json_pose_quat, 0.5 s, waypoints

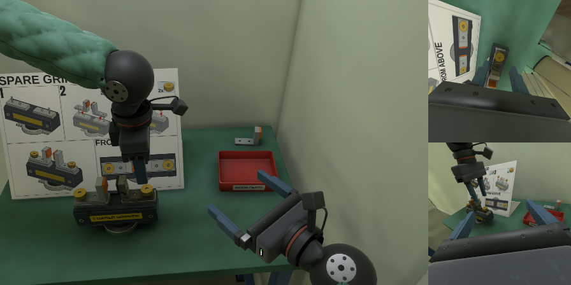R 552 -246 1077, 66 75 -7, 75 -66 4, 110. L 606 -45 1051, 0 0 -100, -96 -29 0, 45. Camera 160 -253 1539, 74 10 -66, 15 -99 2
{"right": {"position": [0.552, -0.246, 1.077], "rotation": [0.268, -0.660, -0.317, -0.627], "gripper": 0.110}, "left": {"position": [0.606, -0.045, 1.051], "rotation": [0.002, -0.803, 0.596, 0.001], "gripper": 0.045}}

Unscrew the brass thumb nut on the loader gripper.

{"right": {"position": [0.551, -0.247, 1.076], "rotation": [0.267, -0.660, -0.317, -0.627]}, "left": {"position": [0.607, -0.045, 0.989], "rotation": [-0.001, -0.805, 0.593, -0.001], "gripper": 0.036}}
